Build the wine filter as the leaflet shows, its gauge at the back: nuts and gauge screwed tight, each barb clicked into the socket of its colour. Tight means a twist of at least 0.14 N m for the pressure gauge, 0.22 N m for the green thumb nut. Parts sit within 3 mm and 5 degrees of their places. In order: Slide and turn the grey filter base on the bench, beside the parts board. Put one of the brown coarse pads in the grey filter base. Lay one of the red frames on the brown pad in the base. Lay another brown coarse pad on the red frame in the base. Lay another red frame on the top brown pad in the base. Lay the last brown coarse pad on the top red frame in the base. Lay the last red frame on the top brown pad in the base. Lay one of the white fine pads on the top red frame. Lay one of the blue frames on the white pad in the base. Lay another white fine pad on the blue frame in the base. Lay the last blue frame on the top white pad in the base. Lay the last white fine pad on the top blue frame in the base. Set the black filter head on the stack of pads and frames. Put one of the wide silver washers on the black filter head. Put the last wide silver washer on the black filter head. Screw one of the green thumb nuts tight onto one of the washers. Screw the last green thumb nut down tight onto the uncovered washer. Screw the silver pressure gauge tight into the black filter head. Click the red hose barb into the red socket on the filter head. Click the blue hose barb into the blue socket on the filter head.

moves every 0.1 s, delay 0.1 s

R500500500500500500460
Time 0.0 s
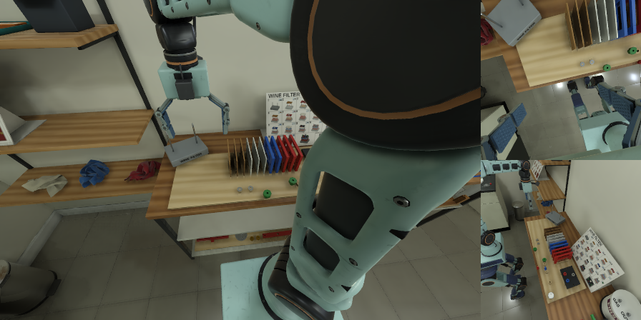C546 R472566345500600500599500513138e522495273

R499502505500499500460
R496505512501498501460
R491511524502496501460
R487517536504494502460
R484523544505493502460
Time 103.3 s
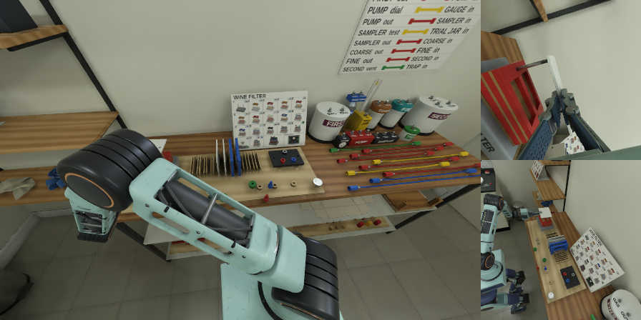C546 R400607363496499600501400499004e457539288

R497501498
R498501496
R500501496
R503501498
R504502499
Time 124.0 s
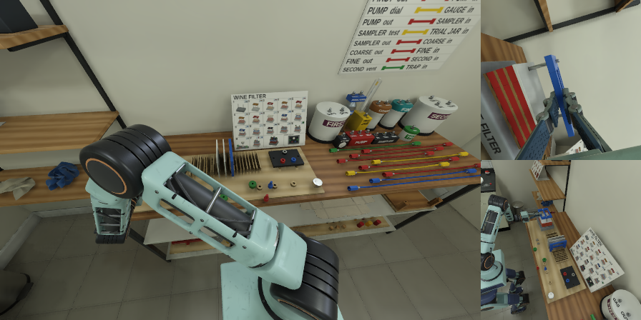C546 R400611362485498599501400499010e459539294

R500499499
R500500498
R501501499
R502501500
hold
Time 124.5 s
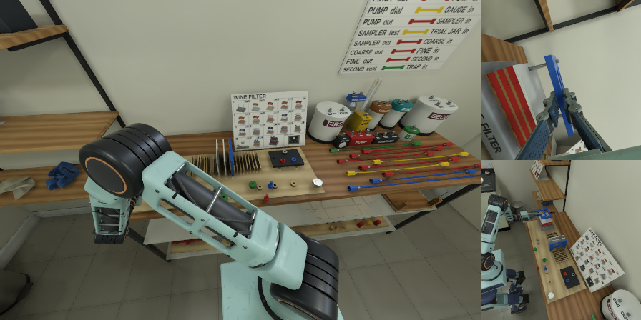C546 R400612362485498599501400499010e459539294

R501500501
R500501502
R499501502
R498501501
R498501500
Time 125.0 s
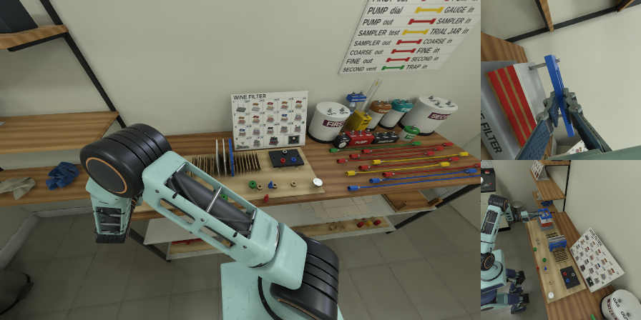C546 R400612362485498599501400498010e459540294

R499501500
R501502500
hold
hold
hold
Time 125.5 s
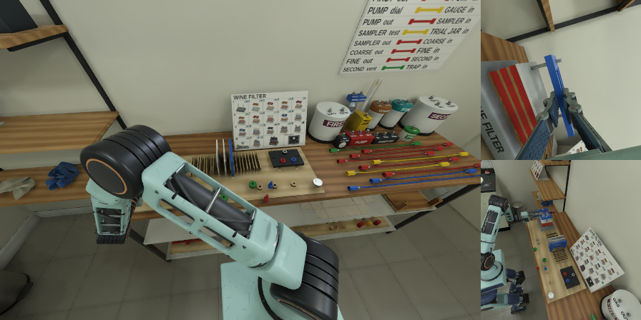C546 R400613362485498599501400499010e459540294

R500505500
R500510500
R500513500
R500512500500500499514
R500507500500500499513
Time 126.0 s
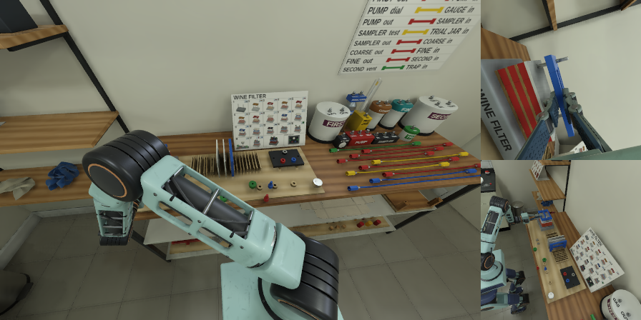C546 R400618362485498599500400498012e457544295

hold
hold
R500502500
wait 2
R501502496
R501502491
R503502481
